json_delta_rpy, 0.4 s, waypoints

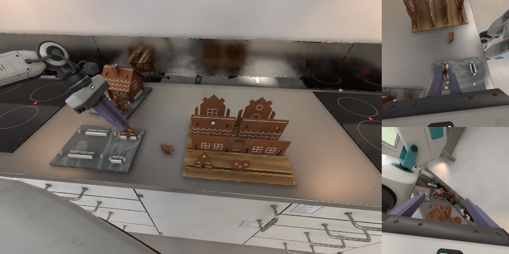R 234 -238 414, 36 93 -7, 88 -32 35, 128. L 405 426 69, 15 -42 -90, -94 -34 0, 17. Base. Head 25 44. Camera 144 35 455, 64 31 -70, 43 -90 0

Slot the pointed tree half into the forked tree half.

{"right": {"position": {"x": -0.2, "y": -0.1, "z": 0.0}}, "left": {"position": {"x": -6.7, "y": -7.4, "z": 39.7}, "rotation": {"roll": 0.1, "pitch": 0.0, "yaw": 0.0}}, "base": {"forward": -0.2, "left": 0.0, "turn_left": 0.0}, "head": {"pan": 0.0, "tilt": -0.1}}
